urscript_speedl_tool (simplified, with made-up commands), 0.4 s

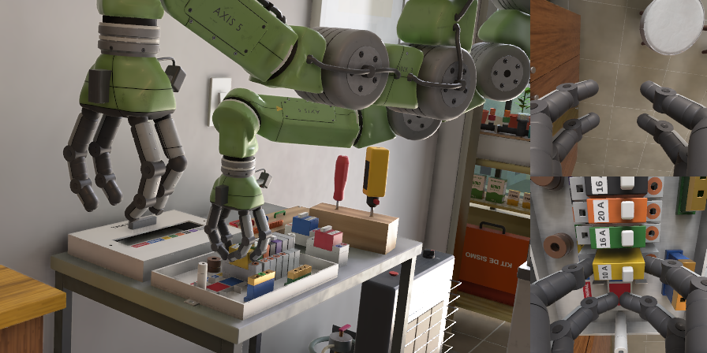R -22 407 1233, 3 100 5, 80 1 -59, 39, tips 18 -27 147, 18 28 146, -18 8 141, -18 -8 141. L -132 188 718, 0 100 0, 87 0 -50, 39, tips 18 28 146, 18 -27 146, -18 -27 146, -18 28 147. Base. Camera 1313, 2 21 98, 100 -8 0

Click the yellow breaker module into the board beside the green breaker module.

right: speedl(in_tool([0.009, -0.002, -0.002, 0.02, -0.14, 0.00]), a=5)
right: rq_move(207)
right: set_thumb([0.000, 0.032, -0.019])
right: set_index([0.000, -0.045, -0.027])
right: set_middle([0.000, -0.039, -0.023])
right: set_ring([0.000, 0.039, -0.023])
left: speedl(in_tool([0.000, 0.000, 0.000, 0.00, 0.00, 0.00]), a=5)
left: rq_move(177)
left: set_thumb([0.000, 0.000, 0.000])
left: set_index([0.000, 0.000, 0.000])
left: set_middle([0.000, 0.000, 0.000])
left: set_ring([0.000, 0.000, 0.000])
set_base([0.000, 0.000, 0.000])
